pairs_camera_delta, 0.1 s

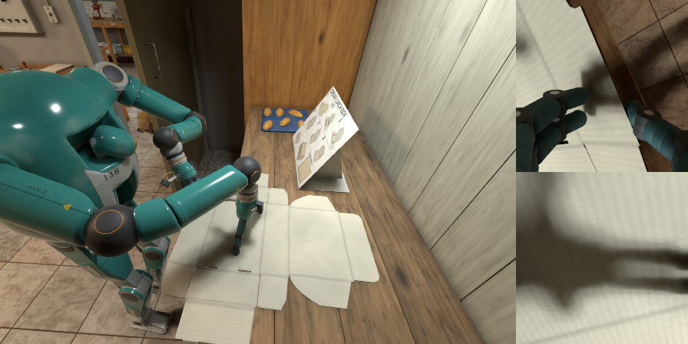R -31 179 719, -1 78 63, 35 -58 73, 126, tips 0 -85 139, 12 83 141, -12 83 141. L -203 100 794, 35 87 35, -73 2 69, 29, tips 0 26 147, 12 -20 146, -12 -21 147. Base. Camera 599, 2 -78 -62

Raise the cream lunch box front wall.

R: position x=-2 y=+10 z=+6 rotation rx=-0.2 ry=-0.7 rz=+0.2 thumb thumb_x=+0 thumb_y=+7 thumb_z=+4 index index_x=+0 index_y=-4 index_z=+2 middle middle_x=+0 middle_y=-4 middle_z=+2 | L: position x=+20 y=-22 z=-20 rotation rx=-0.1 ry=+0.1 rz=-0.2 grip=-15 thumb thumb_x=+0 thumb_y=-8 thumb_z=-2 index index_x=+0 index_y=+0 index_z=+0 middle middle_x=+0 middle_y=+1 middle_z=+0 | base forward=+0 left=+0 turn_left=+0.0
